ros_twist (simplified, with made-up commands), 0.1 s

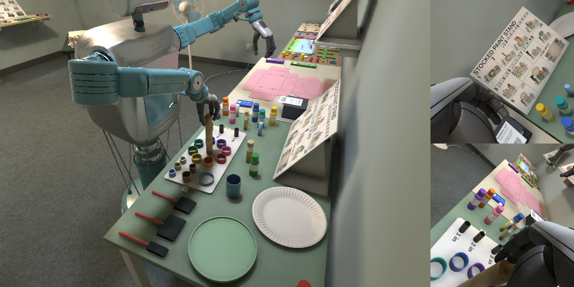R 392 -41 938, 1 0 -100, 13 99 0, 35, tips 15 22 124, 21 72 126, 4 72 125. L 449 384 1072, 0 0 -100, -96 29 0, 43, tips 15 -18 124, 21 -76 126, 4 -77 125. Base. Camera 777 -722 1419, -37 70 -61, 89 45 -1

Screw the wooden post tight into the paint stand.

right_twist: {linear: {x: 0.005, y: 0.001, z: 0.003}, angular: {x: 0.00, y: -0.01, z: 1.69}}
right_gripper: {position: 0.035}
right_thumb: {thumb_x: 0.000, thumb_y: 0.000, thumb_z: 0.000}
right_index: {index_x: 0.000, index_y: 0.000, index_z: 0.000}
right_middle: {middle_x: 0.000, middle_y: 0.000, middle_z: 0.000}
left_twist: {linear: {x: 0.000, y: 0.000, z: 0.000}, angular: {x: 0.00, y: 0.00, z: 0.00}}
left_gripper: {position: 0.043}
left_thumb: {thumb_x: 0.000, thumb_y: 0.000, thumb_z: 0.000}
left_index: {index_x: 0.000, index_y: 0.000, index_z: 0.000}
left_middle: {middle_x: 0.000, middle_y: 0.000, middle_z: 0.000}
cmd_vel: {linear: {x: 0.000, y: 0.000}, angular: {z: 0.00}}
